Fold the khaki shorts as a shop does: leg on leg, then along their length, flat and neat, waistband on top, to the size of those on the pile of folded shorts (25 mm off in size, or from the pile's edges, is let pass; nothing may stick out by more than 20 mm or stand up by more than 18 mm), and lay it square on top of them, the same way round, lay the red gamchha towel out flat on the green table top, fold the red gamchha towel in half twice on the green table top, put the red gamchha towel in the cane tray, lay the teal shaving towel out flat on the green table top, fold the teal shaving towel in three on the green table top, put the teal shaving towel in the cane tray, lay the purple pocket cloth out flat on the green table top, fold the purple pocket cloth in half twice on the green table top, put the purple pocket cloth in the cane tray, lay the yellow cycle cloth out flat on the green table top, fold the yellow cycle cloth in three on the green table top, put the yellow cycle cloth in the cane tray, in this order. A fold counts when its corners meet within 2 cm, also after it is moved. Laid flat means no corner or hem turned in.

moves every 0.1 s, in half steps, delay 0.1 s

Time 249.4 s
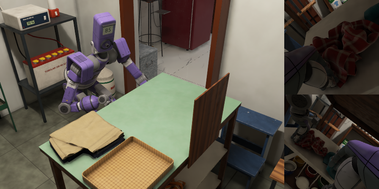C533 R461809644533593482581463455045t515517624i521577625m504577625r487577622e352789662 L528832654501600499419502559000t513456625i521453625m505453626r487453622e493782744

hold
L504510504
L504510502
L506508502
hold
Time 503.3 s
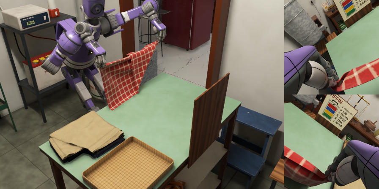C533 R436670597499600500575501434000t511545623i522550626m504560625r488549622e364673606 L521670687500600500425500566000t514455624i522449626m506449627r488453622e510639777

R479488513511500511500e496472496 L462488532511500513500e500504504
R471490518511500511500e486472499 L460492532511500513500e498502504
R473492520509500512500t508530483e484474501 L464490528509500510500e496496506
R479496515506500508500e488482501 L473494522506500508500
R488498509e490492501 L487500513
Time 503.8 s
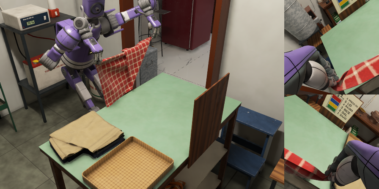C533 R429667601490599508575513435000t511546623i522550626m504560625r488549622e361667606 L511667694491599507425488566000t514455624i522449626m506449627r488453622e509640778

R496500502502500502500
L500500500502500500500
hold
hold
hold
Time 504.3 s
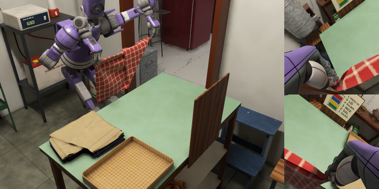C533 R429667602489599509574514435000t511546623i522550626m504560625r488549622e361666606 L511667695490599509425487565000t514455624i522449626m506449627r488453622e509640778

hold
hold
hold
hold
hold
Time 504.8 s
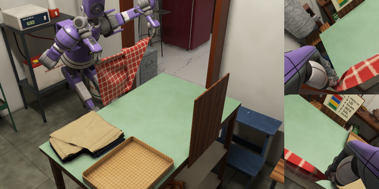C533 R429667602489599509574514435000t511546623i522550626m504560625r488549622e361666606 L511667695490599509425487565000t514455624i522449626m506449627r488453622e509640778

hold
hold
hold
R500500500
hold
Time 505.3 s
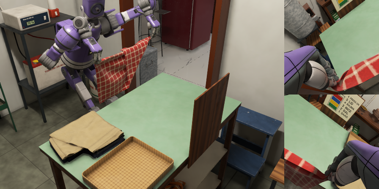C533 R429667602489599509574514435000t511546623i522550626m504560625r488549622e361666606 L511667695490599509425487565000t514455624i522449626m506449627r488453622e509640778

hold
hold
hold
hold
hold
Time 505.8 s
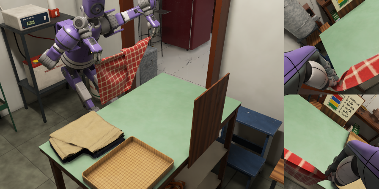C533 R429667602489599509575514435000t511546623i522550626m504560625r488549622e361666606 L511667695490599509425487565000t514455624i522449626m506449627r488453622e509640778

hold
hold
hold
hold
hold
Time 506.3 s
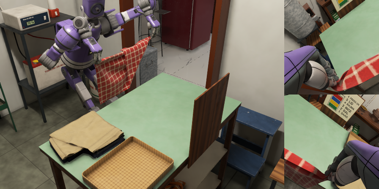C533 R429667602489599509575514435000t511546623i522550626m504560625r488549622e361666606 L511667695490599509425487565000t514455624i522449626m506449627r488453622e509640778

hold
hold
Ri497478489
hold
hold
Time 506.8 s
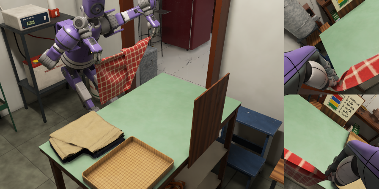C533 R429667602489599509575514435000t511546623i521550626m504560625r488549622e361666606 L511667695490599509425487565000t514455624i522449626m506449627r488453622e509640778

hold
R500540498509500510500e482498503 L502540500509500510500
R500582496517500519500e468494506 L502582502517500521500
R498602494522500525500e470494506 L504604500522500525500
R498604496522500525500e486504503 L504602502522500525500
R496604496522500525500e502522502 L502602502522500525500
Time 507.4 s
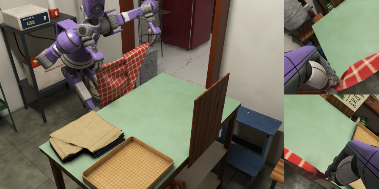C533 R428683602476595521572531438000t511546623i521550626m504561625r488549622e356666607 L511683696477595520428469563000t515455624i522449626m506449627r488453622e512645775

R496596496519500523500 L502594502519500523500
R498562496511500515500 L502562502511500513500
R500526498 L500526502504500506500
L500500502
R498498500
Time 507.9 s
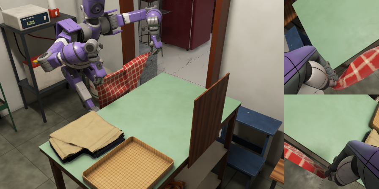C533 R428699602464588531566547442000t511546623i521550626m504561625r488549622e358670607 L510699696464588530434453558000t515455624i522449626m506449628r488453622e513649772

L502498500
hold
hold
hold
hold
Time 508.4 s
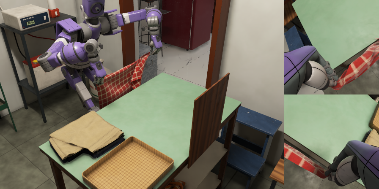C533 R427699602465588531566547442000t511546623i521550626m504561625r488549622e358670607 L510699696464588530434453558000t515455624i522449626m506449628r488453622e513649772

hold
hold
hold
hold
hold
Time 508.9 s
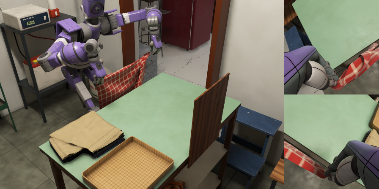C533 R427699602465588531566547442000t511546623i521550626m504561625r488549622e358670607 L510699696464588530434453558000t515455624i522449626m506449628r488453622e513649772

hold
hold
hold
R500514500496500494500 L502512500496500494500
R502532500491500488500 L502532498491500488500
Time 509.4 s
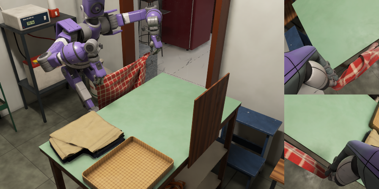C533 R428699602465588531567547442000t511546623i521550626m504561625r488549622e357670607 L510699696465589530434453558000t515455624i522449626m506449628r488453622e513650772

R506550496485500483500 L504552496485500481500
R510560491479502477500 L508560494480500475500
R515558489478500475500 L510558491478500475500
R519550485481500477500 L509550489481500477500
R529538476487498485500 L513538485485500485500
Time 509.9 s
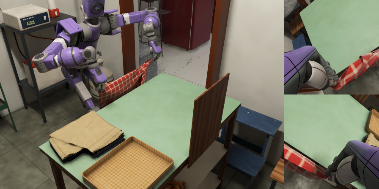C533 R431713600480597517573526436000t511546623i521550625m504561625r488549622e348673610 L512713694481597517427474564000t514455624i522449626m506449627r488453622e513657777

R536532470491496490500 L519532483491500490500
R548528461494496494500 L525526478496500494500
R553524455496496494500 L525524476496500494500e505506484
R557520452496496494500 L525520474e505504482
R559518450496496494500 L527520474496500496500e507504478
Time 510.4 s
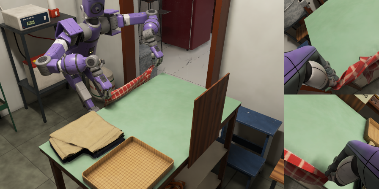C533 R442721590487599511576517438000t511546623i521550625m504560625r488549622e357679609 L518721689488599511426484565000t514455624i522449626m506449627r488453622e514659774

R559518452496496494500e556514491 L527518474496500494500
R555516455496494494500 L525516474496500494500
R553506455494494492500 L524508472
R554516457494492494500 L523516475498500496500
R555512455494492494500 L525512474496500496500
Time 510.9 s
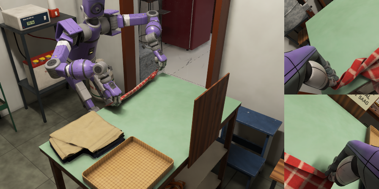C533 R456725578491599507580512441000t511546623i521550625m504560624r488549622e371683608 L524725682491599508425488565000t514455624i522449626m506449627r488453622e515660768

R552510457494492492500 L523510475496500496500
R542508465496494494500 L519506481498500496500
R530504472496496494500 L513504485498500496500
R515500485 L508502492
R506500496
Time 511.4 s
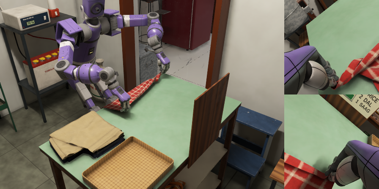C533 R468728569495600503583506445000t511546623i521549625m504560624r488549622e381684608 L529727676494600505425492566000t514455624i522449626m506449627r488453622e515662764

hold
hold
hold
B507500500
B520500500
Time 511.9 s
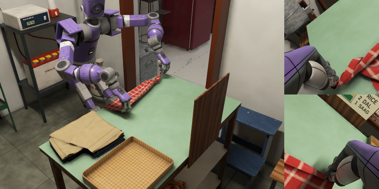C533 R468727568496600503583505445000t511546623i521549625m504560624r488549622e381684608 L529727676494600505425492566000t514455624i522449626m506449627r488453622e516662764

B536500500
B545500500
B545500500
B535500500
R496496502 B518500500
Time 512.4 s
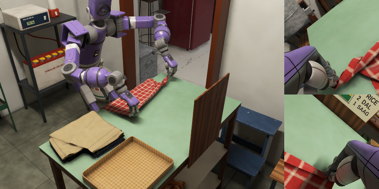C533 R483728556496600503583505445000t511546623i521549625m504560624r488549622e396684595 L544728663494600505425492566000t514455624i522449626m506449627r488453622e531662751

hold
hold
hold
hold
hold
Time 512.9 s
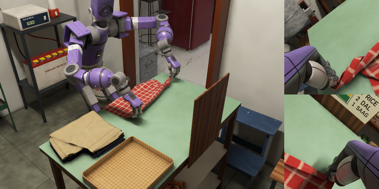C533 R484727554496600503583505445000t511546623i521549625m504560624r488549622e397684594 L545727662494600505425492566000t514455624i522449626m506449627r488453622e532662750

hold
hold
hold
R506506498 L500506500
R510514493500500502500 L500512498
